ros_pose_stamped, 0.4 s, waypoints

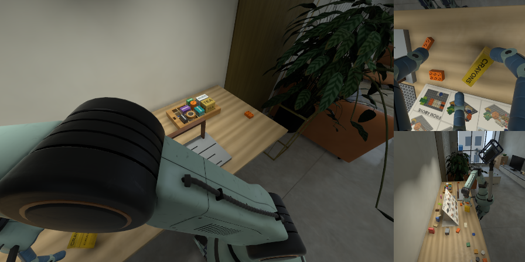R 267 396 1072, -18 -33 -93, 46 80 -38, 98, tips 0 -57 146, 49 28 147, -49 28 147. Base. Head -36 49. Camera 35 164 1529, 53 -39 -75, -59 -80 0
pose: {position: {x: 0.2671, y: 0.3963, z: 1.0723}, orientation: {x: -0.254, y: -0.948, z: 0.186, w: 0.047}}
gripper: {position: 0.0976}
thumb: {thumb_x: 0.0000, thumb_y: -0.0569, thumb_z: 0.1462}
index: {index_x: 0.0490, index_y: 0.0285, index_z: 0.1466}
middle: {middle_x: -0.0492, middle_y: 0.0285, middle_z: 0.1467}
base: {forward: 0.0000, left: 0.0000, turn_left: 0.000}
head: {pan: -0.636, tilt: 0.850}

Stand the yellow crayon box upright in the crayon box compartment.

pose: {position: {x: 0.2676, y: 0.3980, z: 1.0391}, orientation: {x: -0.253, y: -0.948, z: 0.184, w: 0.049}}
gripper: {position: 0.0981}
thumb: {thumb_x: 0.0000, thumb_y: -0.0571, thumb_z: 0.1462}
index: {index_x: 0.0493, index_y: 0.0287, index_z: 0.1466}
middle: {middle_x: -0.0494, middle_y: 0.0287, middle_z: 0.1467}
head: {pan: -0.635, tilt: 0.850}
